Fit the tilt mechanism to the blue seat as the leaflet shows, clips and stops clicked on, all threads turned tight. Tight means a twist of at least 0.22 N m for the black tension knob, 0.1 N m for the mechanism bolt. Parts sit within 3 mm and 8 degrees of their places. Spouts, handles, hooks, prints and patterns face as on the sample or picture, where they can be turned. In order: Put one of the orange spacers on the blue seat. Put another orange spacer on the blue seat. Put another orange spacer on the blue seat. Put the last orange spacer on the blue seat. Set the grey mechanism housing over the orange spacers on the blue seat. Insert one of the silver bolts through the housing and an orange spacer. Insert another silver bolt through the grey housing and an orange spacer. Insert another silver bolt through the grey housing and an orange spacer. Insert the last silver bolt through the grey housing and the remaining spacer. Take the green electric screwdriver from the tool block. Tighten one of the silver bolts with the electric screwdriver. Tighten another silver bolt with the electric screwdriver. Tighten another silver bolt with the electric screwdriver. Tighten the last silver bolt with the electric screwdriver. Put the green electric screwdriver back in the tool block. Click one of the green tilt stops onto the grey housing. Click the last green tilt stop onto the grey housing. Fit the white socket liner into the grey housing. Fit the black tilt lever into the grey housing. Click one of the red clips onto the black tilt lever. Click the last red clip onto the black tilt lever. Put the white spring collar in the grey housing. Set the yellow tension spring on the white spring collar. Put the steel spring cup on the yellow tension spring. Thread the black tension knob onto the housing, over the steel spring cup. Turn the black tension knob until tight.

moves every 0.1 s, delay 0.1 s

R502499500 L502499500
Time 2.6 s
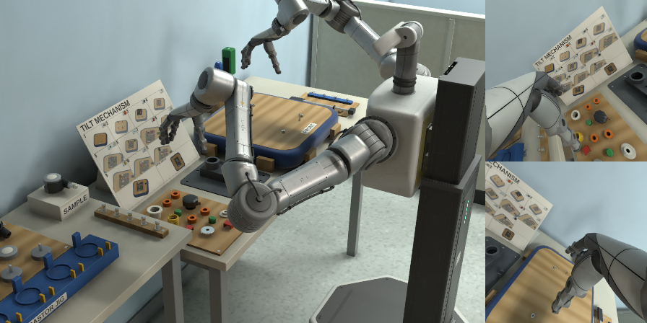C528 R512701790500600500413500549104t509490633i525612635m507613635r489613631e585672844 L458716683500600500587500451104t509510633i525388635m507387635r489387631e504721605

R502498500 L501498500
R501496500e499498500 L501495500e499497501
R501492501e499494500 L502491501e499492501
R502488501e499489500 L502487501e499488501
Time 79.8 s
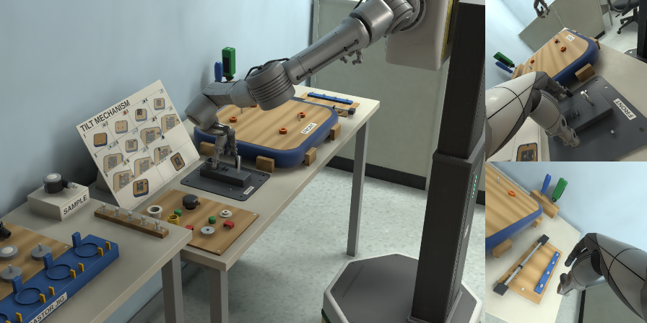C528 R601734890500600500412500548007t517534623i518568624m507547580r489543571e711678866 L482758739500600500452500412095t509507634i522391636m505401636r487408633e516664661

Lt500501500r501491498
L501502500t501495501i500503501m500506500r500499498
L501506500500501500500t501491501i500507501m500511500r500506499
L501512500t502489500i500509500m500511499r500511500
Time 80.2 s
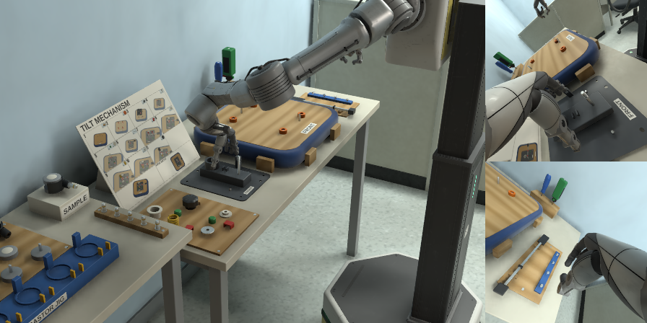C528 R601734890500600500412500548007t517534623i518568624m507547580r489543571e711678866 L482759739500600500452500412104t509509633i525388635m506390636r489389631e516665661

L501518501t502490500i500509500m500509500r500511500
L501521500t501491500i500509499m500505500r500506500
L501521500t501496500i500504500m500505500r500505500
L501518499t500497500i500504500m500504500
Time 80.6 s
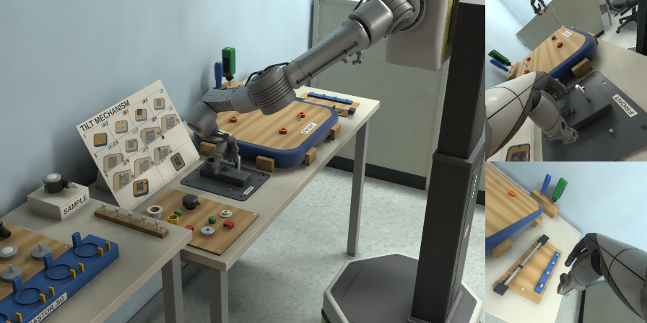C528 R601734890500600500412500548007t517534623i518568624m507547580r489543571e711678866 L483767739501600500452500412075t511494634i525403635m506403635r489403631e517671665

L501513500t500499500i500501500m501500500
L500506499t500494500i500504500m500501500r500501500
L501502500t500499500i500501500
Lt500498500i500502500m500502500
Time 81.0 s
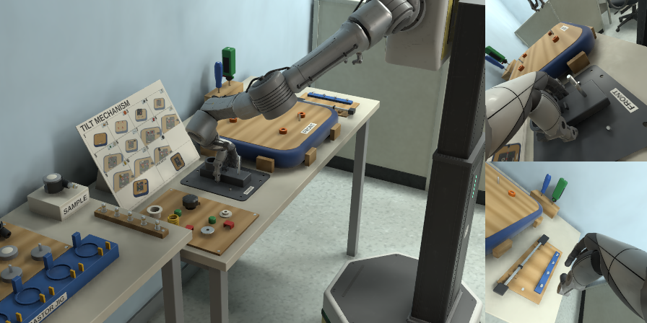C528 R601734890500600500412500548007t517534623i518568624m507547580r489543571e711678866 L483772739501600500452500412070t512491634i525405635m507405635r489405631e518674667

Lt500502500m500501500
hold
Lt500498500i500502500m500503500r500503500
Lt501496500i500505500m500505500r500505500
Lm500505500r500505500
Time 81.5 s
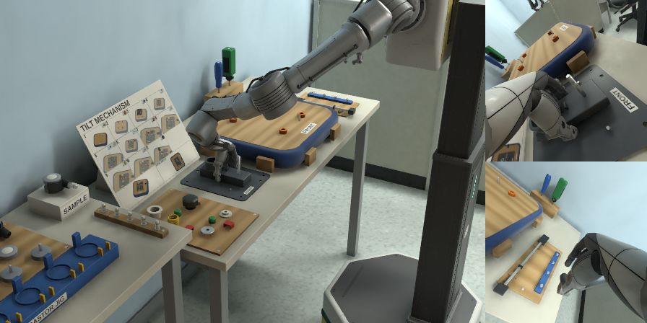C528 R601734890500600500412500548007t517534623i518568624m507547580r489543571e711678866 L483772739500600499452500412066t512490634i525408635m506408635r489407631e518674667

Lt501496500i500505500m500505500r500505500
Lt501496500i500505500m500505500r500505500
Lt501496500i500505500m500505500r500505500
Lt500501500i500505500m500505500r500505500
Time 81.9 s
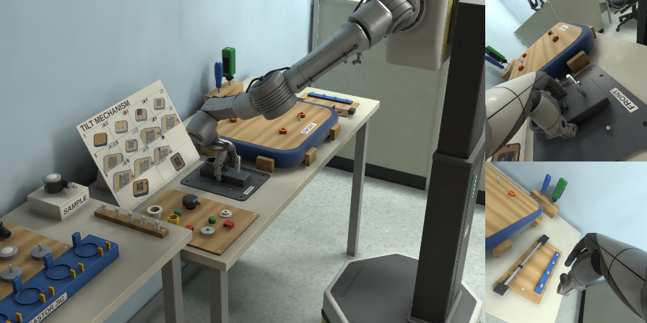C528 R601734890500600500412500548007t517534623i518568624m507547580r489543571e711678866 L483772739500600499452500412055t513485634i525415636m506415635r489414631e518674667

Lt500494500m500502500r500505500
Lt502472495i499514498m500507498r500503500
Lt505453485i498524494m500512496r500506499
L500498499t506446479i498529491m500516495r500508499
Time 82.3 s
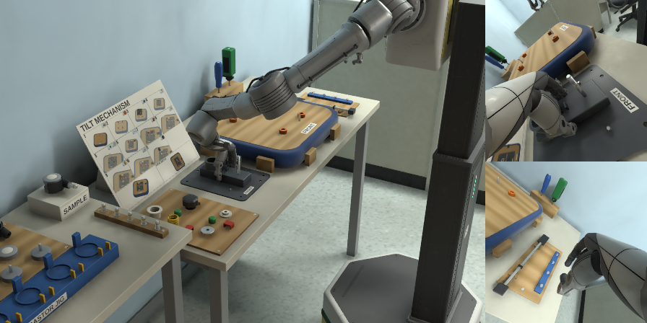C528 R601734890500600500412500548007t517534623i518568624m507547580r489543571e711678866 L483772739500600499452500412051t513484634i525417636m506416635r489416631e518674667

L501495499t507446478i498532490m500518495
L501491499t506447478m499519495
L501487500t506447478r500509498
L501482501501500501500t506447478e495488496
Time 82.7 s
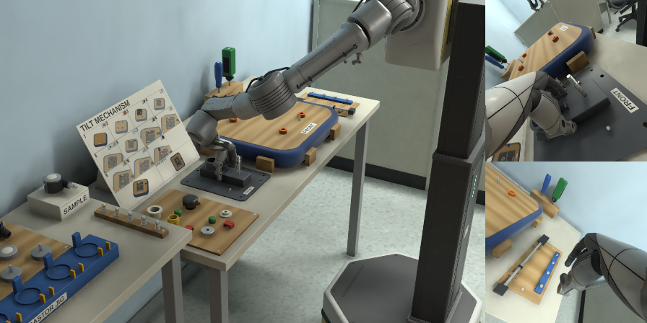C528 R601734890500600500412500548007t517534623i518568624m507547580r489543571e711678866 L483772739501600499452500412049t513482634i526417635m507417635r489416632e518673666

L501477502t506446478
L502466503t506446477
L504458507t507446477
L507453514t506446477
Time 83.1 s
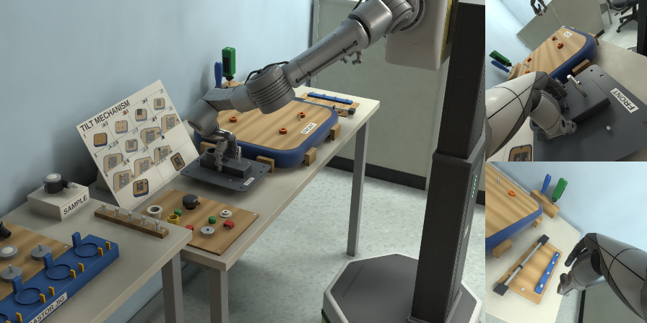C528 R601734890500600500412500548007t517534623i518568624m507547580r489543571e711678866 L483762740500600500452500412049t513483634i526417635m506417635r489417631e516667663

L512454523t506446477
L516457531t506446477
L519464539t506446477e489489513
L521473543t506446477e488495520
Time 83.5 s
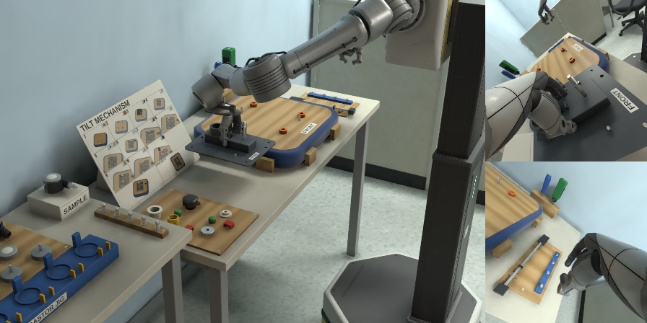C528 R601734890500600500412500548007t517534623i518568624m507547580r489543571e711678866 L488744751500600500452499412049t513482634i526417635m506417635r489417631e514659661

L523480546t506446477e489501525
L524486547t506446477e491506529
L524490547t506446477e492509532
L524493547t506446477e493512536
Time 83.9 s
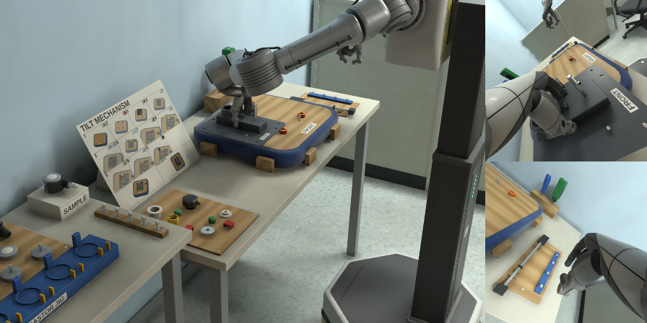C528 R601734890500600500412500548007t517534623i518568624m507547580r489543571e711678866 L497738771500600499452499412049t513482634i526417635m506417636r489417631e509659670

L524496548t506446477e494512538
L524498548t506446477e496512540
L524499547t506446477e498513541
L523499547t506446477e500512543
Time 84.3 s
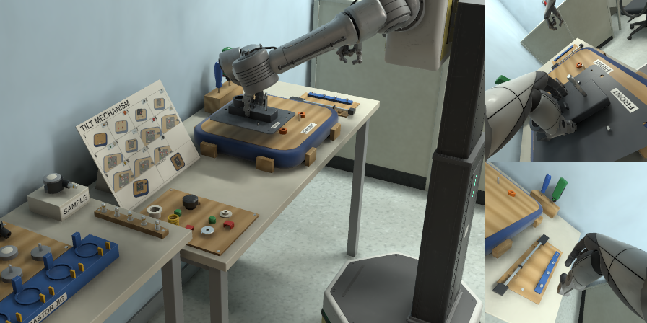C528 R601734890500600500412500548007t517534623i518568624m507547580r489543571e711678866 L507739792500600499452499412049t513482634i526417635m506417636r489417631e507664686

L523500546t506446477e503513543
L522501543t506446477e505511541
L519502536t506446477e505509536
L514502527t506446477e505508528
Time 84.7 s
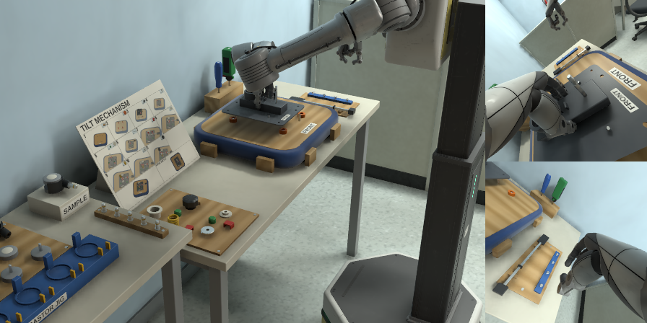C528 R601734890500600500412500548007t517534623i518568624m507547580r489543571e711678866 L516741811500600499452499412049t513482634i526417635m506417636r489416631e508670704

L509504516t506446477e505507519
L505505507t506446477e504505511
L502505501t506446477e503504506
L501503498t506446477e502503503
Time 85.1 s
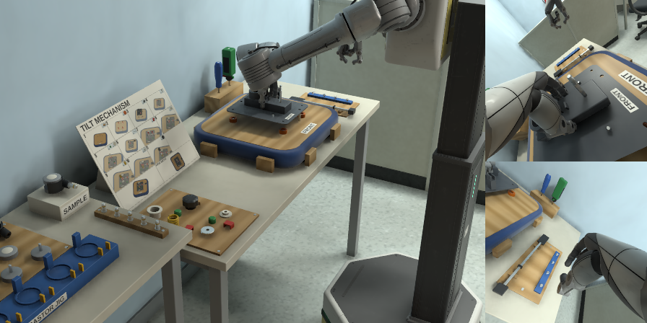C528 R601734890500600500412500548007t517534623i518568624m507547580r489543571e711678866 L519745818500600499452500412049t513482634i526417635m506417636r489416631e510673713

Lt506446477e501502502
L500496499t506446477
Lt506446477m500518494
Lt506446477
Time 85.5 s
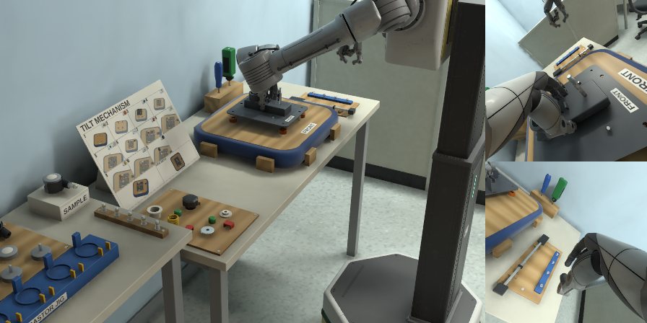C528 R601734890500600500412500548007t517534623i518568624m507547580r489543571e711678866 L519746818500600500452500412049t513482634i526417635m506417636r489416631e511674713

Lt506446477
Lt506446477
L501495498t506446477
Lt506446477
L501495498t506446477
L501495498t506446477
Lt506446477
Lt506446477
Lt506446477
Lt506446477
Lt506446477
Lt506446477i496532490
Lt506446477
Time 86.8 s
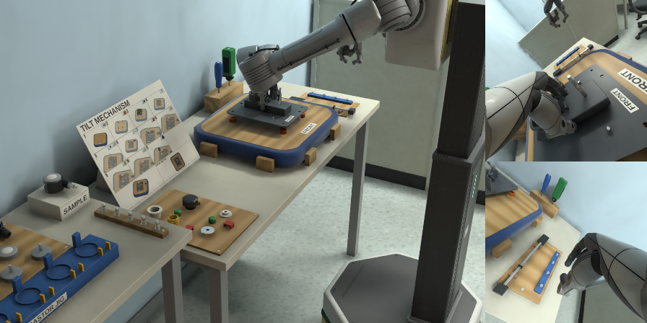C528 R601734890500600500412500548007t517534623i518568624m507547580r489543571e711678866 L519746818500600500452500412049t513482634i526417635m507417635r489416631e511674712

Lt506446477
Lt506446477
Lt506446477
Lt506446477
Lt506446478
L501496499500500499500t506446478
L502497500499500499500t506446477
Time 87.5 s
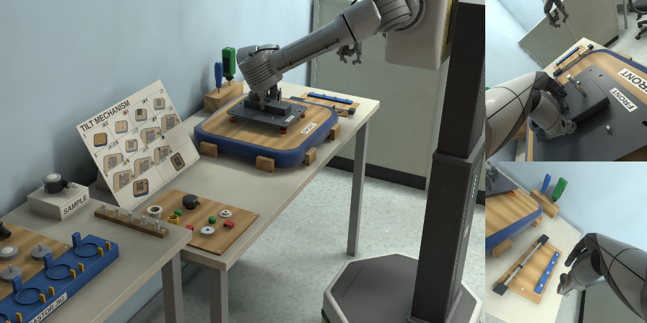C528 R601734890500600500412500548007t517534623i518568624m507547580r489543571e711678866 L519746818500600500452500412049t513482634i524417635m506417635r488417631e511674712

L502498500t506446477
L501499499499501500500t506446478
L501499499t506446478
L501499499t506446478
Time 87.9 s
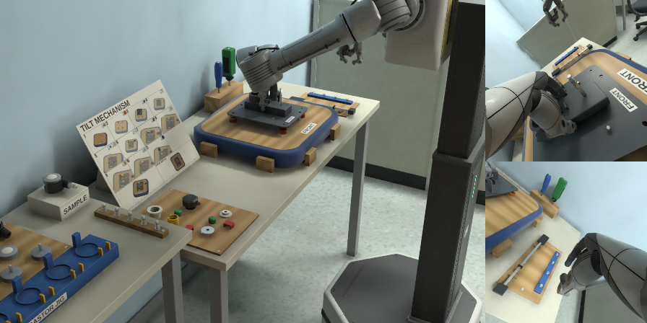C528 R601734890500600500412500548007t517534623i518568624m507547580r489543571e711678866 L519747818501600498451499413049t513482634i524417635m506417635r488417631e511674714

L501500498t506446478
L500502498t506446478
L501503499t505446478e501501504
L501503499t505446478e501500504
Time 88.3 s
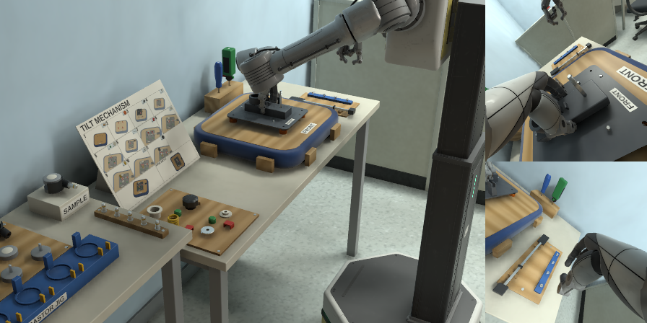C528 R601734890500600500412500548007t517534623i518568624m507547580r489543571e711678866 L519750818501600498451499413049t513482634i524417635m506417635r488417631e512675714

Lt505446478e500500503
L501497498t505446478
Lt505446478
Lt505446478
Lt505446478
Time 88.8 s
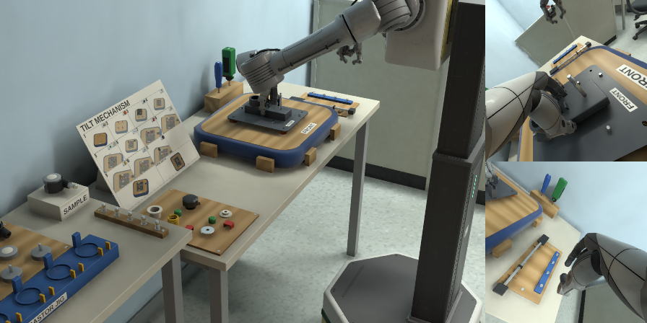C528 R601734890500600500412500548007t517534623i518568624m507547580r489543571e711678866 L519751818501600498451499413049t513482634i524417635m506417635r488417631e512676715

Lt505446478
Lt505446478r501508499
Lt505446478i499532491
Lt505446478
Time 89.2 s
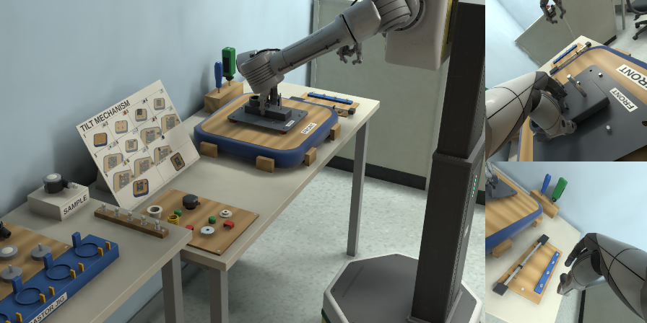C528 R601734890500600500412500548007t517534623i518568624m507547580r489543571e711678866 L519751818501600498451499413049t513482634i524417635m506417635r489417631e512676715

Lt505446478
Lt505446478
Lt505446478
Lt505446478
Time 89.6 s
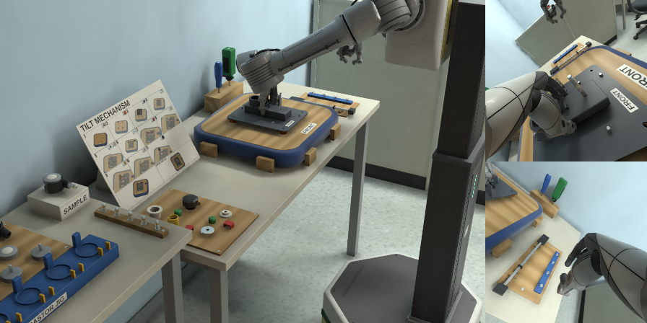C528 R601734890500600500412500548007t517534623i518568624m507547580r489543571e711678866 L519751818501600498451499413049t513482634i525417636m507417635r489417631e512676715

Lt505446478
Lt505446478
Lt505446478
Lt505446478m499518495
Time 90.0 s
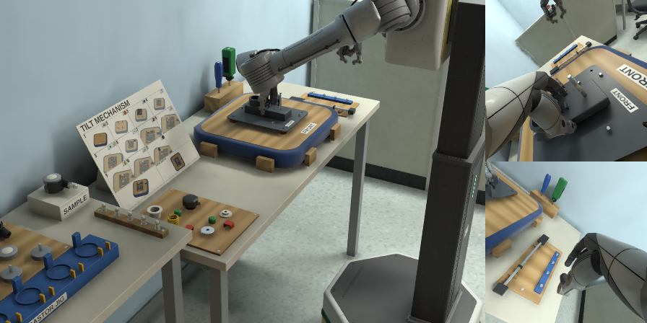C528 R601734890500600500412500548007t517534623i518568624m507547580r489543571e711678866 L519751818501600498451499413049t513482634i525417636m507417635r489417631e512676715

L501499499t503453483i498527493m499516496r500507499
Lt501479496i499512498m500507498r500503500
Lt500499500i500499500m501500500r500499500
Lt500501500m500499500
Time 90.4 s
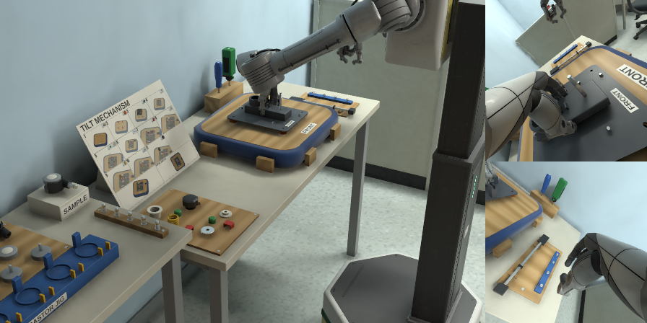C528 R602734890500600500412500548007t517534623i518568624m507547580r489543571e711678866 L519751819501600498451499413051t513484634i525417636m507417635r489416632e512676715

Li500499500m500499500r500499500
Lt500499500i500499500m500499500r500499500
Lt500500499i500498500m500498500r500497500
Lt500503499i500494500m500495500r500494500
Lt499507499i500492500m500492500r500491500
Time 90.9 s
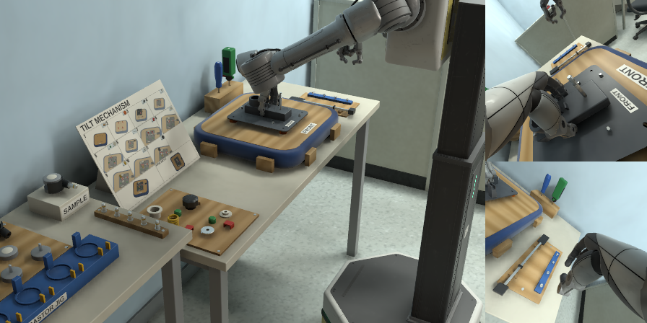C528 R601734890500600500412500548007t517534623i518568624m507547580r489543571e711678866 L519751819501600498451499413056t513486634i525414636m507414636r489413631e512676715

Lt499504500i500494500r500494500
Lt500500501i500499500m500498500r500498500
L500495498i500502500r500501500
L501490498t500498500m500502500r500502500
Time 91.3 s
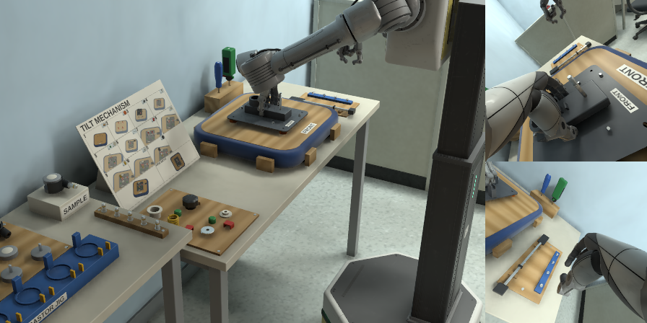C528 R601734890500600500412500548007t517534623i518568624m507547580r489543571e711678866 L519751819501600498451499413066t512490634i525408636m507407636r489407631e512676715

L501486499t500498500i500502500m500503500r500503500
L500485499
L500481498500499500500
L500475496
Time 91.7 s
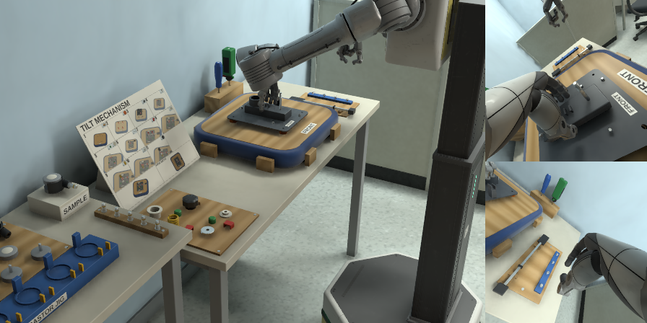C528 R601734890500600500412500548007t517534623i518568624m507547580r489543571e711678866 L519746818501600498451499413062t512488634i525410636m507410636r489410632e511674714

L497467488500497500500
L494460478500493500500e488479473
L490463465500489500500
L486473455500486500500
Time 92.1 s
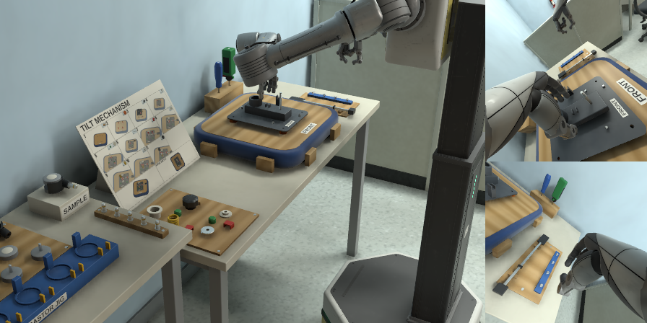C528 R601734890500600500412500548007t517534623i518568624m507547580r489543571e711678866 L517731812500600499458499409061t512488634i525410636m507410636r489410632e507668707

L485486448500484499500
L484494445500482499500
L484502444500482500500
L483506445500482500500
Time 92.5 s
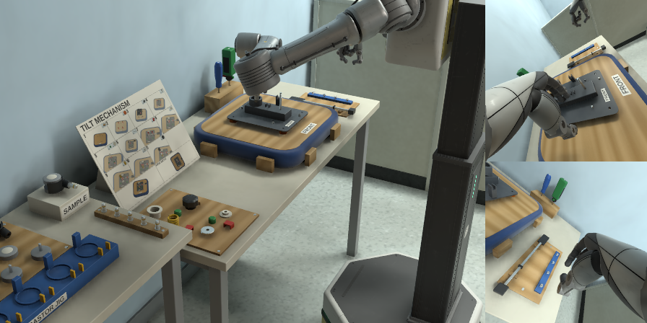C528 R601734890500600500412500548007t517534623i518568624m507547580r489543571e711678866 L511725791501600499481499402061t512488634i525410636m507410636r489410632e507664683

L484509445500482500500
L484510445499482500500
L484510446499482500500
L484511446500482500500
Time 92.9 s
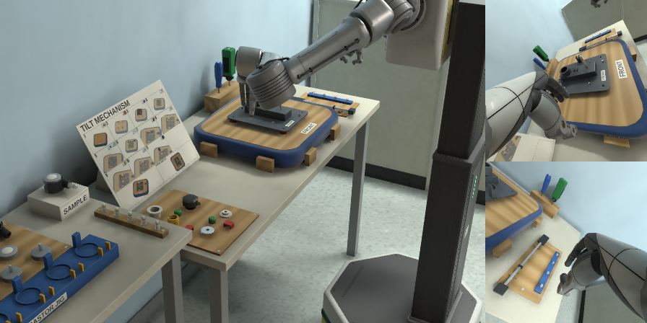C528 R601734890500600500412500548007t517534623i518568624m507547580r489543571e711678866 L504729768501600499508499400061t512488634i525410636m507410636r489410632e516664660

L484511446500482500500
L484510445500482501500
L484510446499482501500
L485510447499482500500
